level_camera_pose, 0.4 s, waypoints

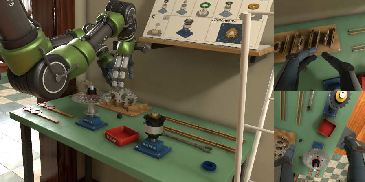R -30 235 936, 0 100 0, -27 0 -96, 126, tips 0 -75 146, 12 74 147, -12 74 147. L -82 314 1178, 32 92 25, 62 0 -79, 12, tips 0 15 144, 12 -14 146, -12 -14 146. Base. Camera 435, 1 28 96, 100 -5 0
R492559484500600500473500404126t500500500i500500500m500500500 L479578545532592525562500421012t500500500i500500500m500500500 B500500500

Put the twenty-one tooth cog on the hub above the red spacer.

L482580550539589524553500415016t500502501i500499501m500499501
